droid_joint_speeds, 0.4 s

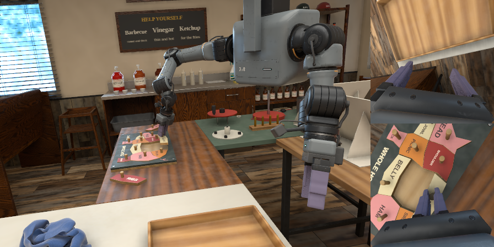R joints 84 79 -115 125 -75 -38 30, 311 -464 83, 11 -36 -93, -96 -29 0, 14. L joints 6 6 26 121 17 -108 87, 434 468 172, 34 13 -93, -73 -59 -35, 94. Torso joints 456. Base. Camera 911 740 487, -51 -82 -26, -83 55 -7

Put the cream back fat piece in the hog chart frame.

[0.04, -0.06, -0.20, -0.12, 0.17, -0.02, 0.01, 1.00, 0.00, 0.00, 0.00, 0.00, 0.00, 0.00, 0.00, 0.00, -0.001, 0.000, 0.000, 0.000]
